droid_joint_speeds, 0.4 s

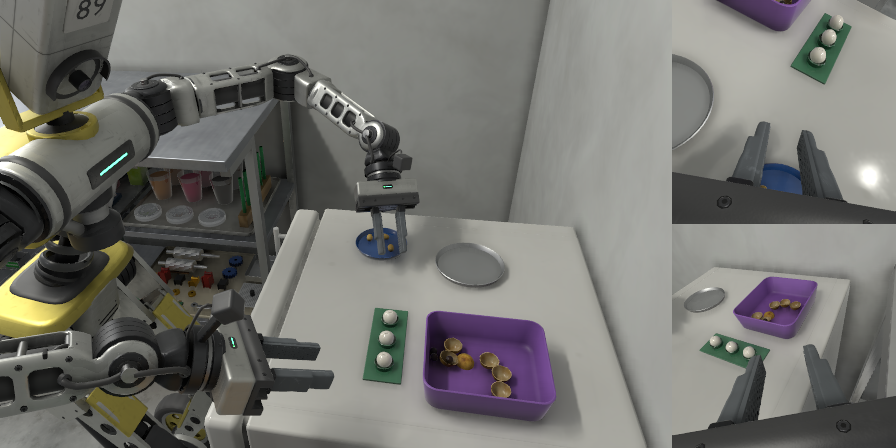R joints 135 76 -142 119 76 -15 -164, 513 -246 988, 76 49 -43, 57 -82 7, 38. L joints 92 48 -101 88 -55 43 -46, 548 122 895, 25 -69 -68, -93 -36 2, 28. Torso joints 330. Base. Camera 651 -635 1467, -22 80 -56, 97 24 -3

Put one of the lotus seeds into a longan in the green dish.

[0.00, 0.00, 0.00, 0.00, 0.00, 0.00, 0.00, 0.66, -0.33, 0.20, 0.36, -0.41, 0.47, 0.64, -1.06, 0.75, 0.000, 0.000, 0.000, 0.000]
